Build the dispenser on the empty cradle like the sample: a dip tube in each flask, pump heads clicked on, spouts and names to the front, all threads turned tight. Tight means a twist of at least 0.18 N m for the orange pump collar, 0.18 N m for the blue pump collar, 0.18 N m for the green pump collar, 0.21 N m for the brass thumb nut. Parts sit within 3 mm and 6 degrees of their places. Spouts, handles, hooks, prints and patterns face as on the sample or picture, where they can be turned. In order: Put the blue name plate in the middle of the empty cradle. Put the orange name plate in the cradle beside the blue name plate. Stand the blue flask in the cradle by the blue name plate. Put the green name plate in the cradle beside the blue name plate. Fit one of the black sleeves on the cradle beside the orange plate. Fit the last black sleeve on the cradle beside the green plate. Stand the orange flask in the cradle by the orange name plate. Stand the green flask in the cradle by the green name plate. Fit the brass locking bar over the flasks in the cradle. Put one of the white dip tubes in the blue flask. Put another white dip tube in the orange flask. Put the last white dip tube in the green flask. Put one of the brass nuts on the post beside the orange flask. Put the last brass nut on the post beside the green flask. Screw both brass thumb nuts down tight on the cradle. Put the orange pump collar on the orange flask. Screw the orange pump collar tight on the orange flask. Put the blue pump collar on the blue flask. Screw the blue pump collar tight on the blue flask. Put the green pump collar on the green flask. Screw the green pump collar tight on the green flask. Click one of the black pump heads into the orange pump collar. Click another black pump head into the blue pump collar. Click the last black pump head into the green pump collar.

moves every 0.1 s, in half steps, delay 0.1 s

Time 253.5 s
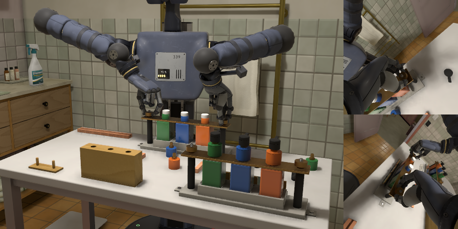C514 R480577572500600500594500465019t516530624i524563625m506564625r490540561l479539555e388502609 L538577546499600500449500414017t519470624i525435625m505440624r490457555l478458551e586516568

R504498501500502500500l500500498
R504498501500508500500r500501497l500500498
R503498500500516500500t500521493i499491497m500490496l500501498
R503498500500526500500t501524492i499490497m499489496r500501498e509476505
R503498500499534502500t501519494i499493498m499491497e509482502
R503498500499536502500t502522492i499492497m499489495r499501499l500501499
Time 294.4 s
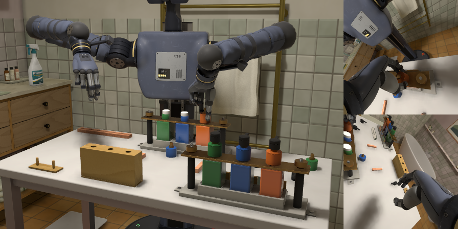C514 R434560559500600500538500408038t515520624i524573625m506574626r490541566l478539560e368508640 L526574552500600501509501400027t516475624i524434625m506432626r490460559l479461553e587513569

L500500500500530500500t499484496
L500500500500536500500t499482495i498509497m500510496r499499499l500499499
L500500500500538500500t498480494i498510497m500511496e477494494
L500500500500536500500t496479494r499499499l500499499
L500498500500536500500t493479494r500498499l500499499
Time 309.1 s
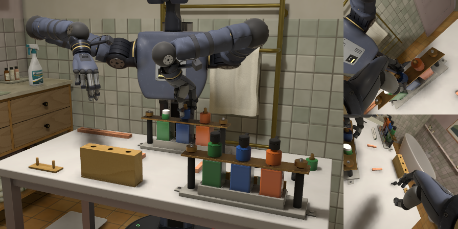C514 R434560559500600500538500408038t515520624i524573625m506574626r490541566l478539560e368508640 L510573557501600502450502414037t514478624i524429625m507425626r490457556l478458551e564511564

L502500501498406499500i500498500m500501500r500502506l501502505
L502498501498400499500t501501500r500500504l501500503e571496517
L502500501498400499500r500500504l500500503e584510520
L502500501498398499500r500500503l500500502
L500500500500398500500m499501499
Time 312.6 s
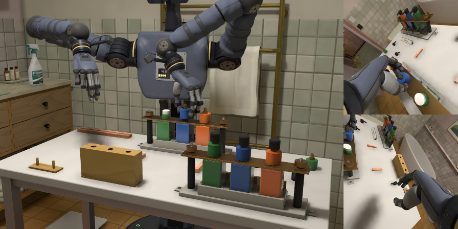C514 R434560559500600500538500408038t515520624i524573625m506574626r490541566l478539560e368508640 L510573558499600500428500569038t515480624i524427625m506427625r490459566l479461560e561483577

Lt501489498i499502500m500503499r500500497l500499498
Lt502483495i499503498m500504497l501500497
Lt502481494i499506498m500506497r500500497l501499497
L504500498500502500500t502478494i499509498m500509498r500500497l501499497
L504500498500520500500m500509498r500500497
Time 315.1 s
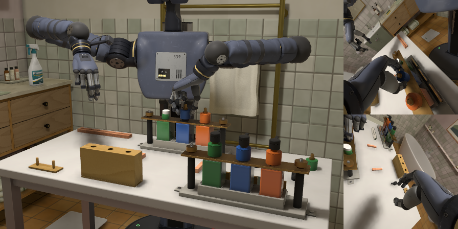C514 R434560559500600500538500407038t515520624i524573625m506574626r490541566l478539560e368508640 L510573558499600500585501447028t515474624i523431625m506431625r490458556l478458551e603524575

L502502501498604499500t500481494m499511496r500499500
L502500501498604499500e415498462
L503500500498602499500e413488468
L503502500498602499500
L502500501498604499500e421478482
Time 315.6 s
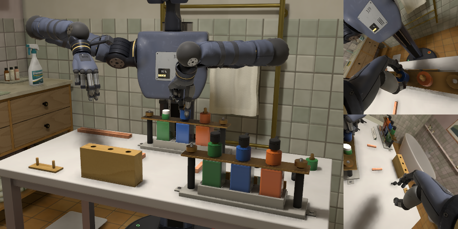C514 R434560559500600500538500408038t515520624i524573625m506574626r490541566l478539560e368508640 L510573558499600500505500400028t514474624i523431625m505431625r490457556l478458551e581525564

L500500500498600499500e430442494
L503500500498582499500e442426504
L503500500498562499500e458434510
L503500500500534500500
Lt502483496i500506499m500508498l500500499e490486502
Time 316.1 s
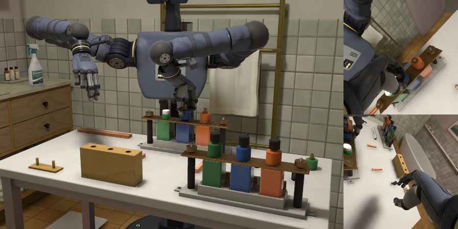C514 R433560559500600500538500408038t515520624i524573625m506574626r490541566l478539560e368508640 L510573558500600500435500424028t514474624i523432625m505432625r490457556l478458551e564513563

Lt502486497i500504499m501507498
Lt502484496i500505499
Lt502487497m500506498
Lt500495499i500502500m499502499
L503500500500498500500t500501500i500499500m499499500
L503500500500492500500t500502500i500498500m500498500
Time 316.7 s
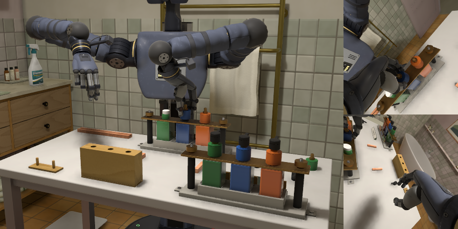C514 R434560559500600500538500408038t515520624i524573625m506574626r490541566l478539560e368508640 L510573558500600500434500425029t514475624i524432625m506431625r490457556l478458550e563511564

L503500500500486500500t500503500i500496500m500497500
L500500500499470502500t500503500i500496500m500496500
L500500500499450502500m500497500e524502502
L500500500500426500500t501502500i500498500r500502502l501501503
L500500500502408501500r500503504e556500510
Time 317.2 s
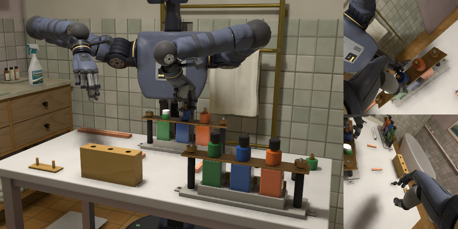C514 R434560559500600500538500408038t515520624i524573625m506574626r490541566l478539560e368508640 L510573558500600500453499412037t513479624i524428625m505427625r490457556l478458550e567511564

L502500501502400501500t502501500i500499500m501499500r500502507l501502506
L502498501500398500500i500499500l500501504e578494525
L502500501500398500500r500500504
L500500500500400503500r500500502l500500502
L500500500500400503500r500500502
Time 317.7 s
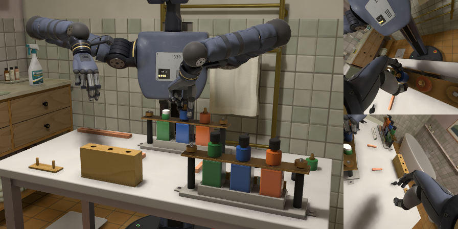C514 R434560559500600500538500408038t515520624i524573625m506574626r490541566l478539560e368508640 L510573558500600500541499409040t515480624i524426625m506426625r490460563l478460556e585511569

L502498501500400500500r500500502
L502498501500398500500r500500502l501500501
L499500502499400502500e548456552
L499498502500410503500l500500501
L499498502500418503500e496414546
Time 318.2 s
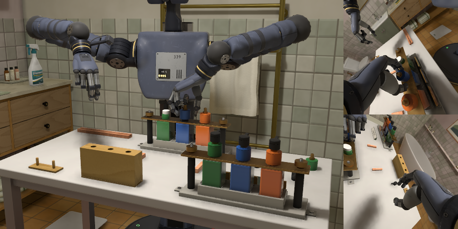C514 R434559559500600500538500408038t515520624i524573625m506574626r490541566l478539560e368508640 L510573558500600500598500481040t515480624i524426625m506426625r490460566l479460558e603506581

L497500500500428500500l500501501
L497498500500444500500
L499498502500458500500e449424531
L500500500500462500500e465454521
L503500500502462501500e478476511
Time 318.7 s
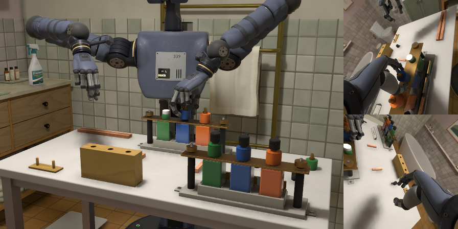C514 R433560559500600500538500408038t515520624i524573625m506574626r490541566l478539560e368508640 L510573558500600499592501539040t515480624i524426625m506426625r490460566l478461560e595482592

L503500500503458500500e492492501
L500500500501450498500e509520486
L497500500500440500500e518542471
L497498497499434502500e509548461
L500498497499422502500e484544451
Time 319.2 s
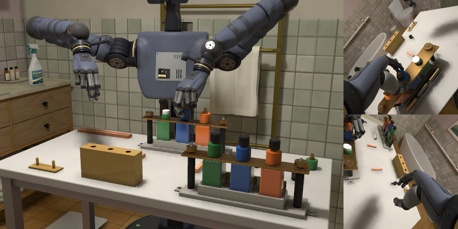C514 R434560559500600500538500408038t515520624i524573625m506574626r490541566l478539560e368508640 L510573558500600501566500575040t515480624i524426625m506426625r490460566l478461560e595484590

L501500498500408500500
L500500500500400500500
L497500500501398498500
L497500500501396498500
L500502500501400498500e399486485
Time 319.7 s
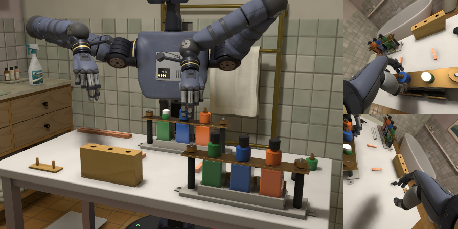C514 R434560559500600500538500408038t515520624i524573625m506574626r490541566l478539560e368508640 L510573558499600500488500599040t515480624i524426625m506426625r490460566l478461560e579486579

L503502500501416498500
L502500501501436498500
L502500501500462500500
hold
hold
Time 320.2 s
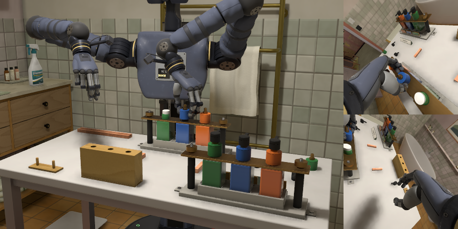C514 R434560559500600500538500408038t515520624i524573625m506574626r490541566l478539560e368508640 L510573558499600499428500569040t515481624i524426625m506426625r490460566l478461560e561485576

L500500500
Li500503500m500503500
Li500510500m500510500
Lt500495500i500501500m500501500
Lt501486498i499504499m500503499r500500497l501499498
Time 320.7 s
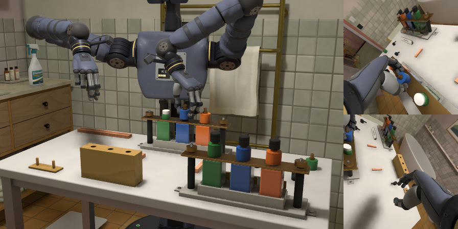C514 R434560559500600500538500408038t515520624i524573625m506574626r490541566l478539560e368508640 L510573558499600499428500569035t515481624i524431625m506431625r490460566l478461560e561485576

Lt502477495i499506498m500506497
Lt502477494i499509498m499509497r500500497l501499497
Lr500500497l501500497
Lt501479494i499508498m500508498r500500497
L504500498500502500500r500500497l500500498
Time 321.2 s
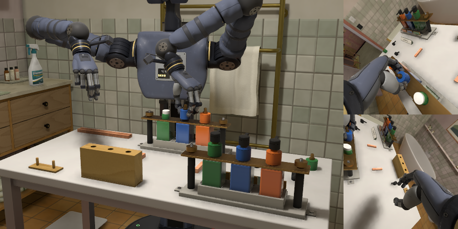C514 R433560559500600500538500407038t515520624i524573625m506574626r490541566l478539560e368508640 L510573558499600500428500569028t515475624i523433625m506432624r490460562l479460556e561485576

L504500498500520500500m500507498r500500497l500500498
L503500497500546500500l500500498
L504500498500572500500r500499497l500499498e558496511
L504500498500592500500
L504500498500602500500
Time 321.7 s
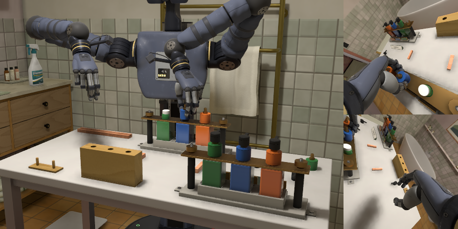C514 R433560559500600500538499408038t515520624i524573625m506574626r490541566l478539560e368508640 L510573558499600500461500592028t516475624i523433625m506433624r490459558l479460553e568485578

L504500498500604500500r500499498l500499498e612526524
L504500498497604500500
L503500500497602500500e603538532
L504500498499590502500t500479494r499498499
L503500497500578500500e551512529
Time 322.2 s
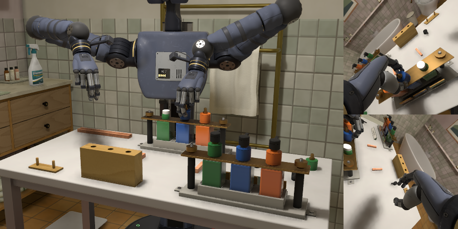C514 R434560559500600500538500408038t515520624i524573625m506574626r490541566l478539560e368508640 L510573558500600500552500586028t516475624i523432625m506432624r490458556l478458551e595492584

L501500498500572500500
L501500498499566502500
L501500498499562502500e533552494
L501500498499562502500t499481494i499510498e535580482
L503500497502566501500e529596474
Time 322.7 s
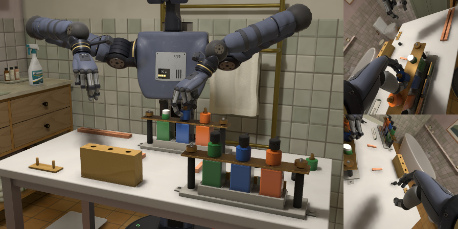C514 R434559559500600499538499408038t515520624i524573625m506574626r490541566l478539560e368508640 L510573558500600499592500539028t517474624i523431625m506432624r490457556l478458551e605499587

L501500498500572500500e512602469
L501500498500578500500e493598464
L501500498500590500500
L501502498500600500500
L501500498500602500500
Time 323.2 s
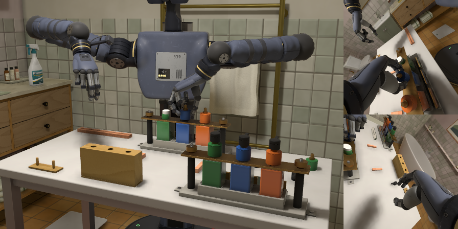C514 R434560559500600500538500407038t515520624i524573625m506574626r490541566l478539560e368508640 L510573558499600499594500466028t516474624i523431625m506431625r490457556l478458551e606522578

L501500498500604500500t498482495m500509497e425516452
L501500498498604499500
L500500500498604499500e414498460
L500500500500604497500e413488468
L501500498500604497500
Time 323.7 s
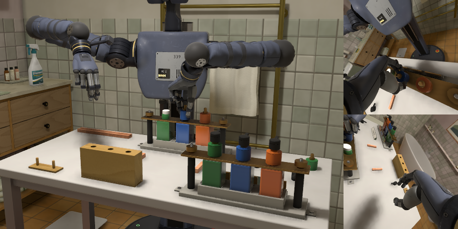C514 R434560559500600500538500408038t515520624i524573625m506574626r490541566l478539560e368508640 L510574558498600500526500403028t513474624i523432625m506431625r490457556l478458551e586527566

L500500500498602499500t502481495e420478481
L500500500498600499500e428444493
L502500501498586499500e441426503
L502500501498564499500t503481495e454432509
L503500500500536500500e475458508
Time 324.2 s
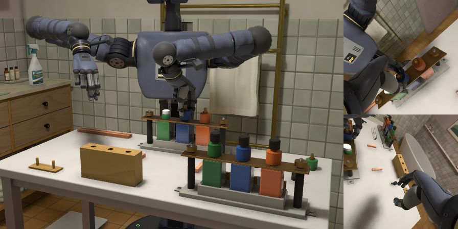C514 R433560559500600500538500408038t515520624i524573625m506574626r490541566l478539560e368508640 L510574558500600500442500419028t513475624i523433625m506432624r490457556l478458551e566516563

hold
Lt503480494i499508498
hold
Lt503484496i499506498m500507498
Lt501494499i500502499m500503499
Lt500501500i500499500m500499500
L503500500499494502500t500502500i500498500m500498500
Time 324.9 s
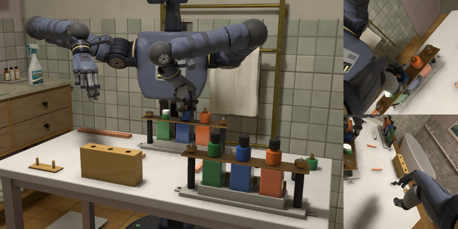C514 R433560559500600500538500407038t515520624i524573625m506574626r490541566l478539560e368508640 L510574558500600500434500425028t514475624i523433625m506432624r490457556l478458551e563511564

L500500500499486502500t500503500i500497500m500497500
L500500500500470500500t500503500i500496500m500496500
L500500500500452500500t500503500e522502502
L500500500502428501500t501503500i500497500r500502504l500501503
L500500500502408501500r500501504e556500510
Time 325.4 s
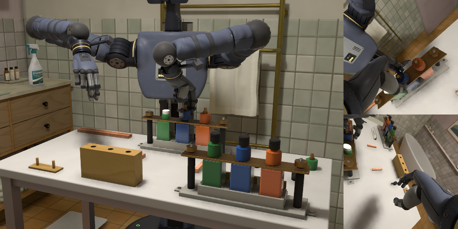C514 R434560559500600500538500408038t515520624i524573625m506574626r490541566l478539560e368508640 L510574558500600500451499413037t513479624i523428625m506427625r490457556l478458551e566512564

L503500500502400501500t502501500r500502507l501502506
L502498501500400500500t501500500i501499501m500499501r500500504l501501503e579496523
L502500501500400500500r500500504e581492530
L500500500500400500500r500500502l500500502
L500498500500398503500r500500502e586506540
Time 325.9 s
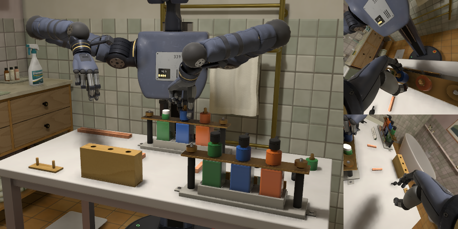C514 R434560559500600500538500408038t515520624i524573625m506574626r490541566l478539560e368508640 L510574558500600500539500408040t515481624i524426626m506426625r490459562l478460556e584511569

L502498501500398503500r500500502
L502498501499400502500l501500502e565474550
L500500503500400500500r500501501
L499498502502408501500r500501501e526438550
L497498500500418503500
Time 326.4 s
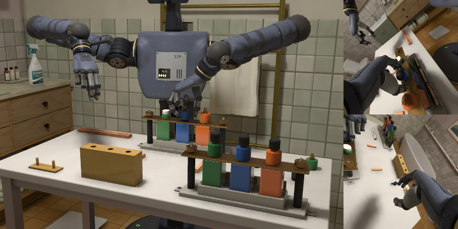C514 R434559559500600500538500408038t515520624i524573625m506574626r490541566l478539560e368508640 L510574558500600500598500479041t515481624i524426626m506425626r490459565l479461559e603506581

L497500500499428502500
L499500502500444500500e447398537
L500498500500456500500e445416530
L500498500500460500500e462450521
L500500500503460500500e478474511
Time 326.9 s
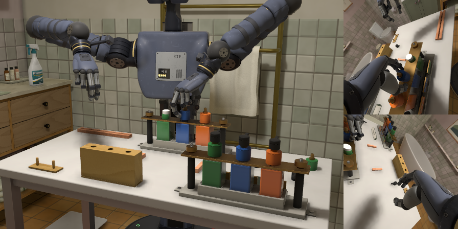C514 R434559559500600500538500408038t515520624i524573625m506574626r490541566l478539560e368508640 L510574558500600499592501539040t515481624i524426626m506425626r490460566l479461559e595483591

L500500500503460500500e492494501
L500500500500450500500e510522485
L500500500500440500500e518544471
L500498497499432502500e509550461
L500500497500420500500e473528457
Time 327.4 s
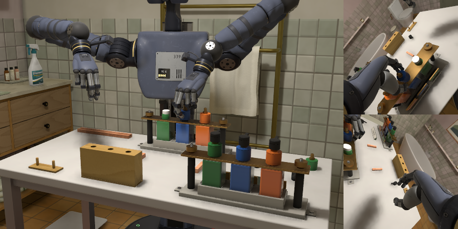C514 R434560559500600500538500408038t515520624i524573625m506574626r490541566l478539560e368508640 L510574558500600500567500574040t515481624i524426626m506425626r490460566l479461559e595484590

L498500499500406500500
L497500500500400500500
L497500500500398500500e388468479
L500500500501398498500
L502500501501400498500
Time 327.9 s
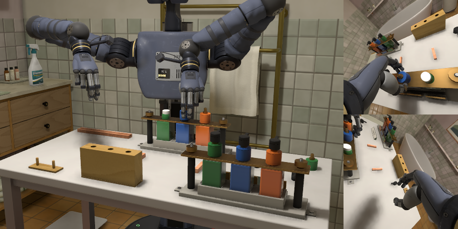C514 R434560559500600500538500407038t515520624i524573625m506574626r490541566l478539560e368508640 L510574558498600500488500599040t515481624i524426626m506425626r490460566l479461559e577484580

L502500501501414498500e422496491
L500500500501436498500e449506490
L500500500501464498500
hold
L502500501500498500500
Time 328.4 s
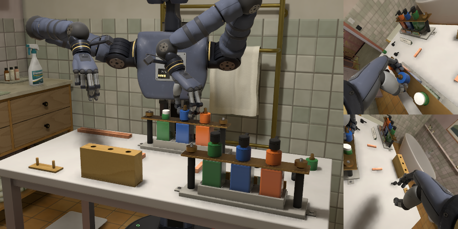C514 R434560559500600500538500408038t515520624i524573625m506574626r490541566l478539560e368508640 L510574558500600500428500570040t515481624i524426626m506425626r490460566l479461559e560484577

L502500501
hold
Lt500497500i500505500m500504500
Lt500489500i500506500m500511500
Li500507500m500506500
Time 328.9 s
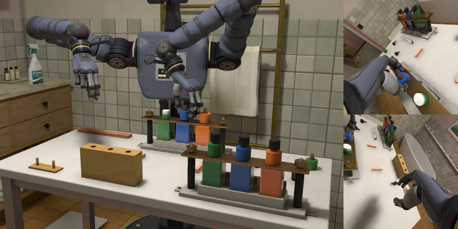C514 R434560559500600500538500408038t515520624i524573625m506574626r490541566l478539560e368508640 L510574558500600500427500569038t515480624i524428626m506427626r490460566l479461559e560484577

Lt500502500i500507500m500506500
Lt501496499i499503499m500502499
Lt501487497i499506498m500506497r500500498l500500498
Lt502477494i499507497m500508496r500500497
Lt502476493i499508497m500509496l501500497
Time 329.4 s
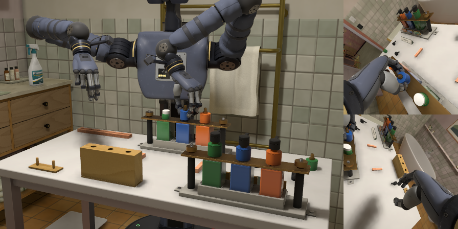C514 R434560559500600500538500408038t515520624i524573625m506574626r490541566l478539560e368508640 L510574558500600500428500569029t515478625i524434625m506434625r490460565l479461558e560484577

L500500500500502500500t502476494i499509498m499509497r500500497
L501500498500522500500t502477494m499510497r500500497l501499498
L501500498500546500500l500500498
L501500498499572502500i498510497r500500497l500500498
L501500498499592502500
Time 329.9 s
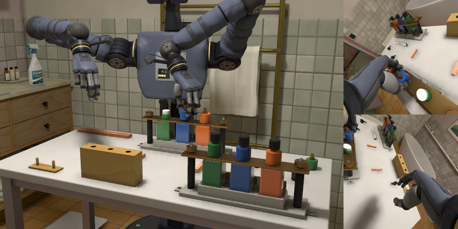C514 R434560559500600500538500408038t515520624i524573625m506574626r490541566l478539560e368508640 L510574558500600500446500584027t515476624i524434625m506434625r490460561l479460555e563484578

L503500500500600500500r500499497l500499498e601516515
L503500500500602500500
L502500501500602500500e609534527
L502500501499602502500t499478493r500499498l500499498
L502500501499590502500e577528532
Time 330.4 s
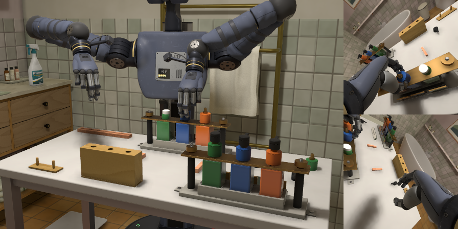C514 R434560559500600500538500408038t515520624i524573625m506574626r490541566l478539560e368508640 L510574558500600500536500593027t516476624i523433625m506434625r490459558l478459553e590489582

L503502500500576500500e544506528
L502502501500570500500t498479494i499512497m500510496r500499499
L500500500502564501500
L501500498502560501500e532548492
L503500497500558500500e536580481
